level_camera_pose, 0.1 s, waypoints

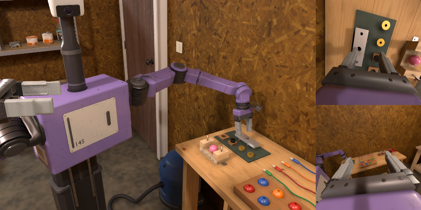R -213 186 452, 97 7 22, 22 -4 -97, 94. L 431 672 1115, 11 97 -21, -88 -1 -48, 62. Base. Camera 757, -1 42 91, 100 2 0
R447546363597507522522496403094 L608668529511597479412499452062 B500500500

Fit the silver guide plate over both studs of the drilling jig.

L615670533511597480411500454062
